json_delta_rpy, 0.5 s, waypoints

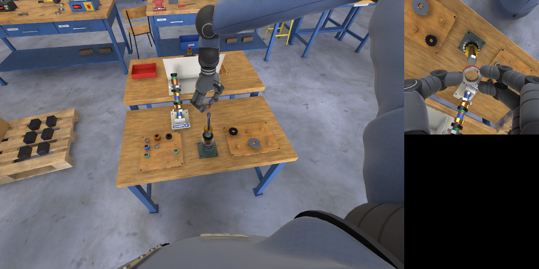R 723 -152 362, 0 1 -100, -48 88 1, 25, tips 0 -25 159, 15 22 160, -15 22 161. Base. Head -11 52. Camera 132 -20 930, 60 -11 -80, -18 -98 0

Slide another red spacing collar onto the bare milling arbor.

{"arm": {"position": {"x": -12.8, "y": -7.5, "z": -40.4}, "rotation": {"roll": 0.4, "pitch": -2.6, "yaw": 0.0}, "grip": 0.06, "thumb": {"thumb_x": 0.0, "thumb_y": 3.9, "thumb_z": -1.9}, "index": {"index_x": 0.0, "index_y": -3.0, "index_z": -1.8}, "middle": {"middle_x": 0.0, "middle_y": -3.0, "middle_z": -1.1}}}
